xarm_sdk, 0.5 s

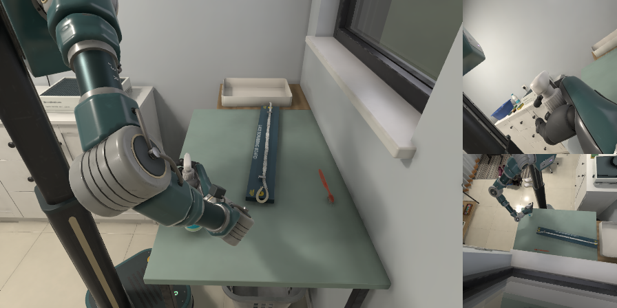R 131 -237 181, -60 80 -6, 76 59 26, 0, tips 7 37 120, 22 67 126, 7 30 78, -7 23 85, -16 26 89. Base. Camera -97 -766 638, 52 62 -58, 76 -64 -1
arm.set_servo_cartesian([130.6, -237.0, 181.1, 102.5, -74.6, -155.1])
arm.set_gripper_position(0)
arm.move_thumb(7.3, 36.7, 120.1)
arm.move_index(21.7, 67.4, 125.7)
arm.move_middle(7.5, 29.6, 78.2)
arm.move_ring(-7.0, 23.1, 84.9)
arm.move_little(-16.1, 26.4, 88.7)
base.move(0.0, 0.0, 0.0)

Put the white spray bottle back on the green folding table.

arm.set_servo_cartesian([130.4, -236.8, 166.8, 103.7, -74.7, -156.5])
arm.move_thumb(5.2, 47.0, 116.9)
arm.move_index(21.6, 65.7, 125.6)
arm.move_middle(7.0, 27.4, 74.6)
arm.move_ring(-7.7, 21.4, 79.1)
arm.move_little(-3.0, 22.9, 76.5)
